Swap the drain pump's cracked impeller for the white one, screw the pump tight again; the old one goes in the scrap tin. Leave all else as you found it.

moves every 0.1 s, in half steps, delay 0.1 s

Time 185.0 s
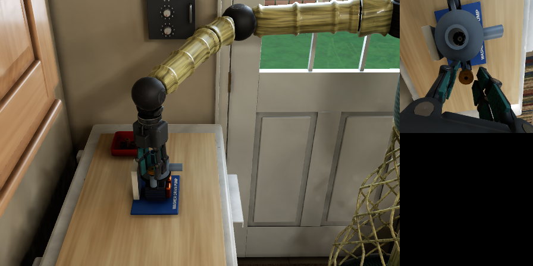C530 R470678509500600500593500464037e531608619

R500504502500398500500
R500504502500398500500e492492448
R498502502500398500500
R500506502500398500500e490490444
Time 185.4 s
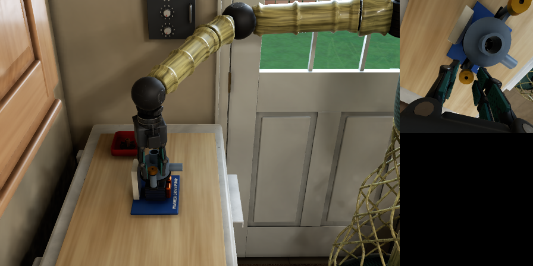C530 R470678509500600500592500538037e531607619

R498502500500398500500
R498504502500398500500e490488444
R498502502500398500500
R500504502500398500500e492492448
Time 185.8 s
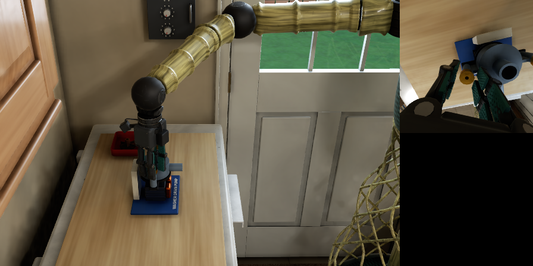C530 R470678509500600500540500591037e530606619

R498502502500398500500
R498504502500402498481e492488446
R498504500500442500500
R500504500500496500500
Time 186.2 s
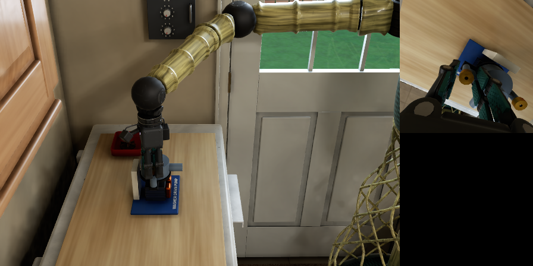C530 R470678509500600500467500595037e530606619

R500502500500548500500e492492446
R500502500500582500500
R500502500498598500500e492492448
R500504500498602500500e492498446
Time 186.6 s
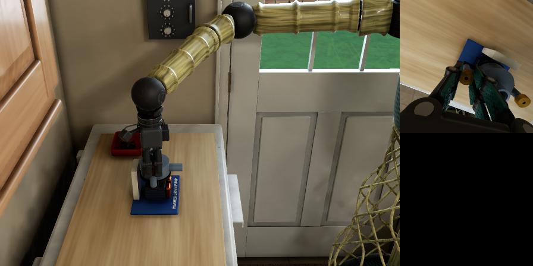C530 R470678509500600500492500600023e530606619

R500504500498602500500
R500504500498602500500e492492448
R500504500498602500500e492496448
R500504500498602500500e492496448
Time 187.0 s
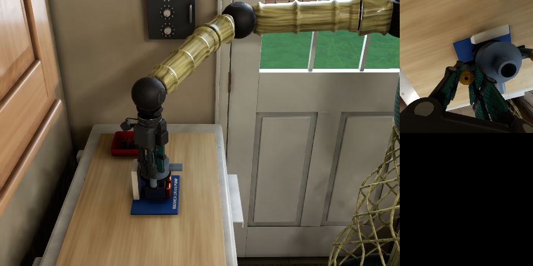C530 R470678509500600500562500578023e530607619

R500504500498602500500e492494448
R500504500498602500500e492494448
R500504500498602500500e492494448
R500504500498604498500e492496446
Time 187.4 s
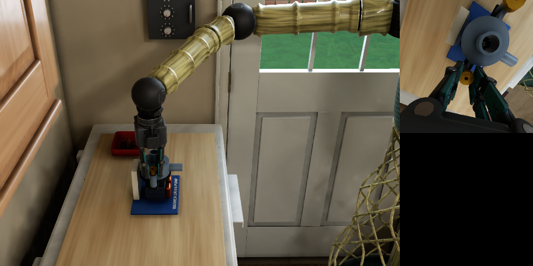C530 R470678509500600500599500514023e531607619

R500504500498604498500e492496446
R500504500500602500500e492494446
R500504500500602500500e492496446
R500504500498602500500
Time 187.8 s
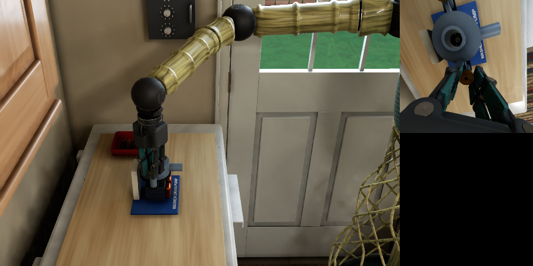C530 R470678509500600500581500441023e531608619

R500504500498602500500e492494448
R500504500498602500500e492500446
R500504500498602500500
R500504500498602500500e492496448
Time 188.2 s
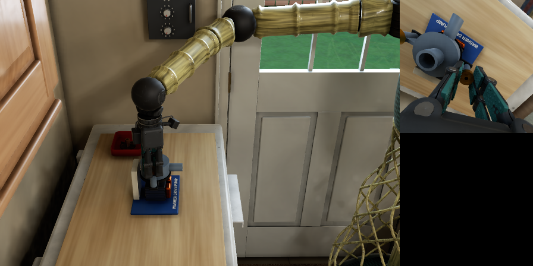C530 R470678509500600500518500402023e531609619

R500504500498602500500e492500448
R500504500498602500500e492498448
R500504500498602500500e492500446
R500504500498602500500
